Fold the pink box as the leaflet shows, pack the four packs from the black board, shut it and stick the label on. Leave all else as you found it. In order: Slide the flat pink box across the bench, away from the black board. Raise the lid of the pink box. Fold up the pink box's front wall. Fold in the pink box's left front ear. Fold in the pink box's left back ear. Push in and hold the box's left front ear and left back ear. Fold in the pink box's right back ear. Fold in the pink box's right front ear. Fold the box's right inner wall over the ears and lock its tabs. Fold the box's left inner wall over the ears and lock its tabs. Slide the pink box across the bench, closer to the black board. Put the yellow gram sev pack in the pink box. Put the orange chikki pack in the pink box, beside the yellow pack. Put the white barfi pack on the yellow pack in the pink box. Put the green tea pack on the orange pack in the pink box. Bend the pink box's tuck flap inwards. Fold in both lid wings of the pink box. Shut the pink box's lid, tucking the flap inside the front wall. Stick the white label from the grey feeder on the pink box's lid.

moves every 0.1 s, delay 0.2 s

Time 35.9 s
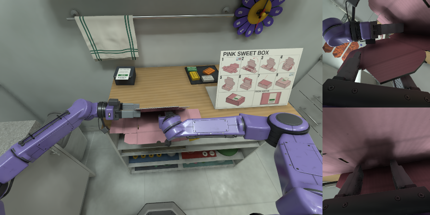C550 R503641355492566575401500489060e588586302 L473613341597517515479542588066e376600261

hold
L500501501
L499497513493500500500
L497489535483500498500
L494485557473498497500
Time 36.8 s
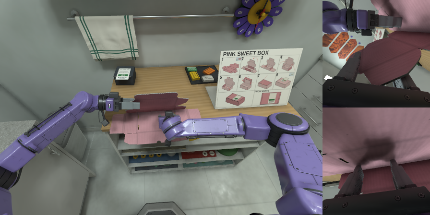C550 R503641355492566575401500489060e588587302 L471610352598517513480558579065e381599270

R504514502483500498500 L454514552477485496500e514494517
R505515503474500497500 L446515535482487500497e501493505
R504516503468501497500 L446516517485489505500
R504517503466501496500 L458517498487491514487
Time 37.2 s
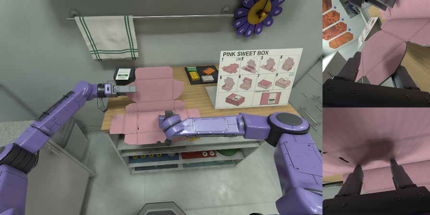C550 R503641355492568573401500489060e588586302 L464611371597517519475579556065e390597280

R504517502466501496500 L476517480487493525500
R504517502466501496500e477498509 L495518466486494534488
R504517502467501497500e474502509 L507519456484495541500e472457481
R503516502472501497500 L514520450484495545488e481456488
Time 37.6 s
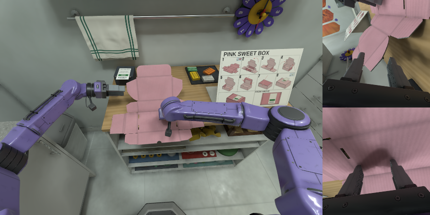C550 R504642356495589546401500489060e585581305 L449616374591530527461584538051e385592277

R503515501482500498500 L516519448483495547500e492458498
L516517447484495547488
L515516447484495547500
L517515447487495545494
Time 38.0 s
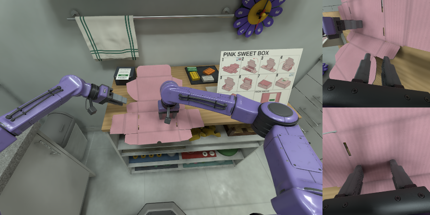C550 R504643356498598518401500489059e578580307 L451621361571566523430568523027e377579273

L520516446492495541500e526467527
L526517446498495536500e530473528
L532518445504496530500e532477527
L537519444509497525500e538479529
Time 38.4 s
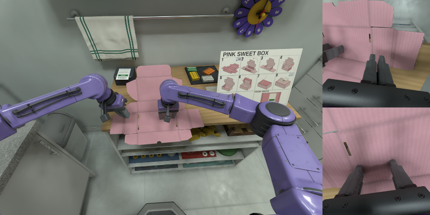C550 R503644356498599515401500489059e577580308 L457626342526596512404525510007e382567279

L540520444512498522500e548478532
L539523448514499519492e555480533
L535527455515499515500e562486532
L527534467517499511500e558495527
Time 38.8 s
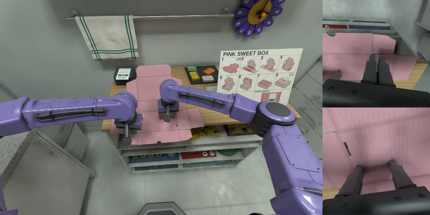C550 R503643356498599515401500489059e577580308 L465631326498598518400497506007e392560287

L518541480519500506500e549508522
L510544494520501502500e537518516
L505544505518502499500e525526511
L502538513514502498500
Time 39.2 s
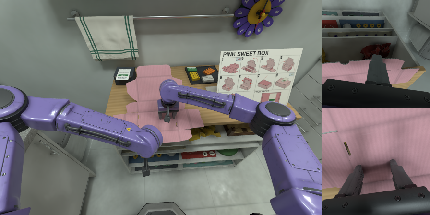C550 R503643356498599515401500489059e577580308 L476641312481591536402478503000e410557297

L500529519509502498500
L500516521504502499500
L499503519500503500500
L500489515497504500500
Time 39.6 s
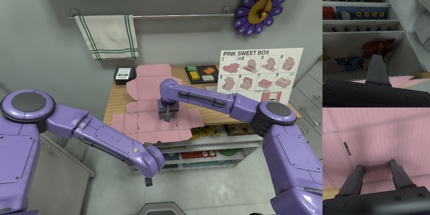C550 R503643356498599515401500489059e577580308 L477652314482583552402479501000e417564300

L500477510494505500500
L500470507493506500500e480482492
L500466508492507500500e477482490
L500466511491508500500
